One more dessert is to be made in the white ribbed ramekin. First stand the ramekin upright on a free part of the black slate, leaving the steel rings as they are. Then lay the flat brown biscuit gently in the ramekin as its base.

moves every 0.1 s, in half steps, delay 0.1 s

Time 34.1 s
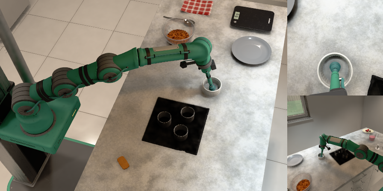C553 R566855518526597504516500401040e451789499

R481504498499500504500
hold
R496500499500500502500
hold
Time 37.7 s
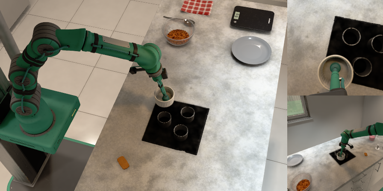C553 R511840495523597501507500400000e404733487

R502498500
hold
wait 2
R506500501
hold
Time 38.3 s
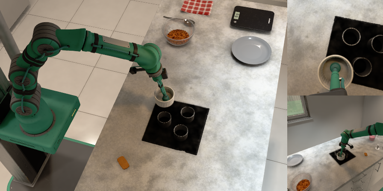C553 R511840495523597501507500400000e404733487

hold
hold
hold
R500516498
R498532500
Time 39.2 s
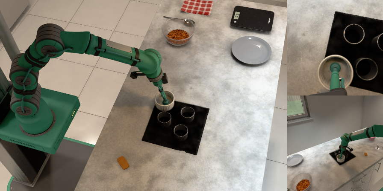C553 R511850495522597501507500400000e407735488

R502520500
R502514500
R502506500
hold
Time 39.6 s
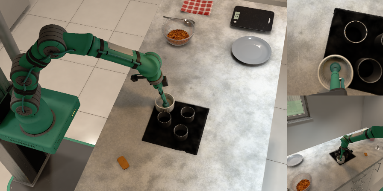C553 R511853495522598501507500400000e408736488

hold
R500504498500500498530
hold
hold
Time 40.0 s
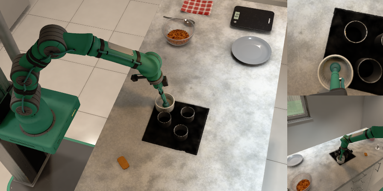C553 R511853495522598501507500400000e409737488

hold
R500500498
hold
hold
hold
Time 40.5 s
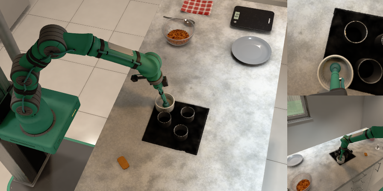C553 R512854495523597501507500400040e408736488

R498474498
R498444498
R492418489502504502500
R483410475503508504500
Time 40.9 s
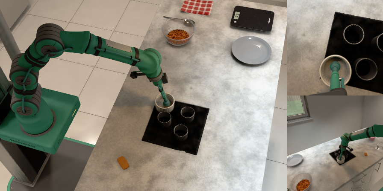C553 R511846495523597501506500400040e406735488

R464428450501514506500
R447456427502518508500
R441478414502522510500
R438492410502524510500
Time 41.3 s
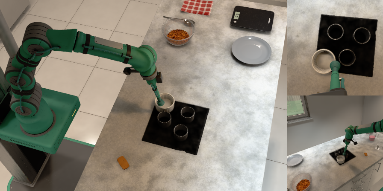C553 R503832482519598501494502400040e397730484

R436500410500524510500
R436498410500524512500
R438498410502524512500
R438500410502526510500
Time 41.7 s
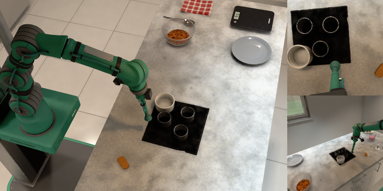C553 R489832462511599500476502403040e391727479

R438498410500524510500
R436498410500522512500
R438502410500522510500
R439504414500518508500
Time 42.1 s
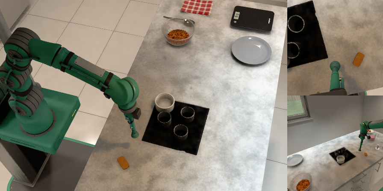C553 R475832442504600500458502409040e387726474

R444512423499512506500
R455522435499508504500
R469528457
R484528479
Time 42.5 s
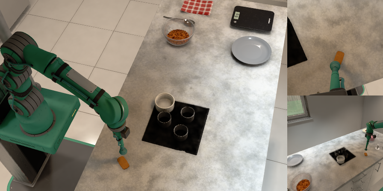C553 R464836426501600501450501413040e385726469

R495518493
hold
hold
hold
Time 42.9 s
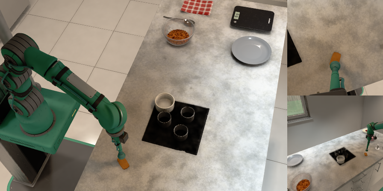C553 R463840424500600500451500413040e385727468

hold
hold
R498498500
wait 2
R498498498
hold
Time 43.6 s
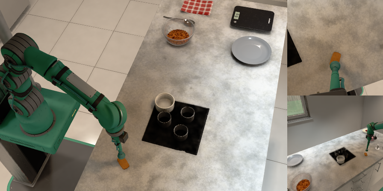C553 R463840424500600500451500413040e385727468

R500502500500500500460
R500522500
R500546500
R500554500
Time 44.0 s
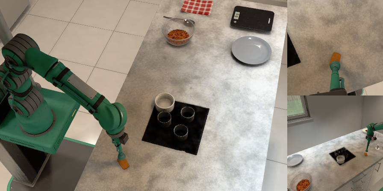C553 R463843424500600500451500413040e386727468

R498552500
R498540500
R500526500
R500512498
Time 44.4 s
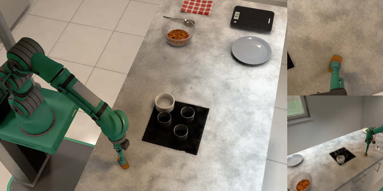C553 R463854424500600500451500413000e390730466

hold
hold
hold
R500480500
R502454502
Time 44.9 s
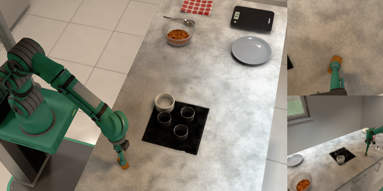C553 R463855424500600500451500413000e390730465

R509428513500496500500
R517420527500490500500
R534432550500486502500
R546452571502482502500
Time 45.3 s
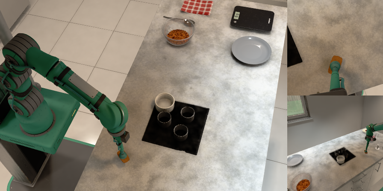C553 R465841427501600499454500411000e386727469

R554476581502478500500
R557492587502476500500
R558498589502476500500
R559498586502476498500
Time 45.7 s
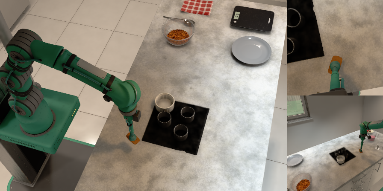C553 R476834445499600499469499405000e390727474

R557500585502474500500
R557500585502474500500
R557500587502476498500
R557500587502478498500
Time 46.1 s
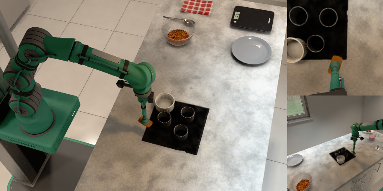C553 R489834464499600499488499401000e398730478

R557500587502480500500
R557500585502482500500
R549504576502488498500
R541508563502492498500
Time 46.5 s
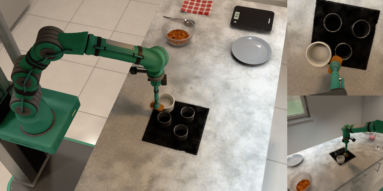C553 R501834484499600499504499400000e409735484

R531512545
R519516527
R509510513
hold
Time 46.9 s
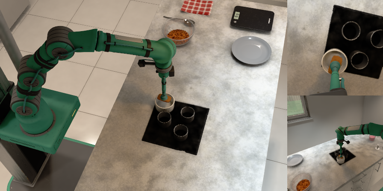C553 R509838495500600500507500400000e415740489

hold
hold
hold
hold
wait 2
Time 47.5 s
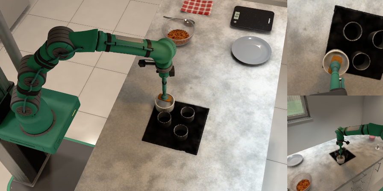C553 R509838495500600500507500400000e415739488

R500500498
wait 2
R502498498
R500506498
R499522496
R499534496
R500538498
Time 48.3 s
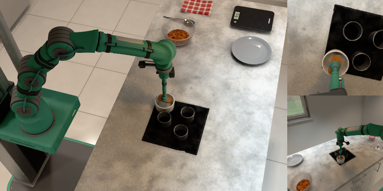C553 R509840495500600500507500400000e416740488

R500536498
R500530498
R500522498
R500516500
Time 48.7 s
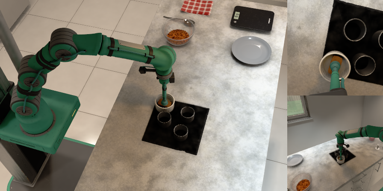C553 R509848495500600500507500400000e417742488

R500510500
hold
hold
hold
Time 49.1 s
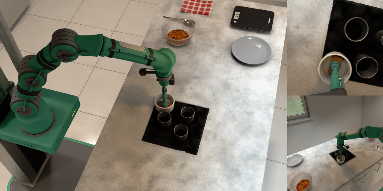C553 R509851495500600500507500400000e418742488

R500500500500500500530
hold
hold
hold
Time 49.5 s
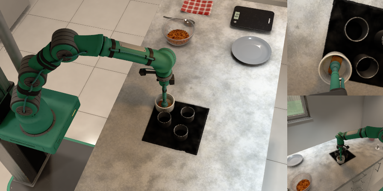C553 R509851495500600500507500400040e418742488

R498498498
hold
R498486498
R498466498
R498440498
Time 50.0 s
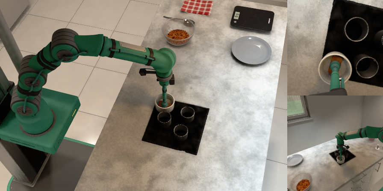C553 R509850495500600500507500400040e418742488

R498420498
R498408498
R494406499
R492410500
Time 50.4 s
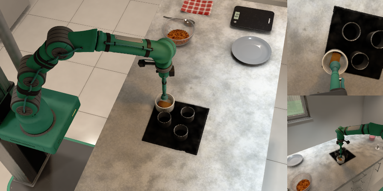C553 R509834495500600500507500400040e414738488

R492418500
R492432500
R493448497
R495466497
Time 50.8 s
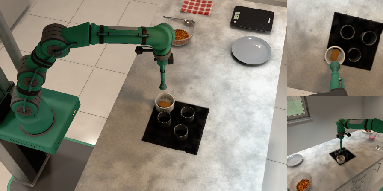C553 R507816495500600500507500400040e411735488

hold
R498496500
hold
hold
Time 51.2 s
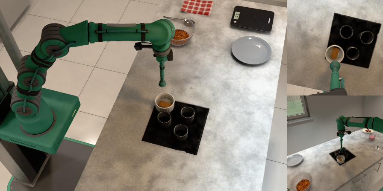C553 R507812495500600500507500400040e410735488

hold
hold
hold
hold
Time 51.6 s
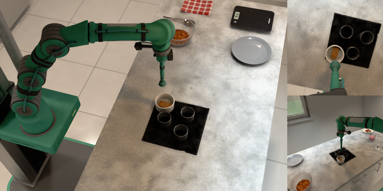C553 R507812495500600500507500400040e411735488

hold
hold
hold
hold
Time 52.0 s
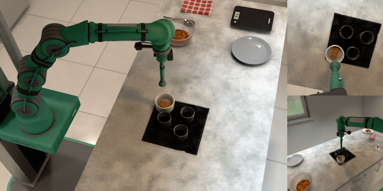C553 R507812495500600500507500400040e411735488

done
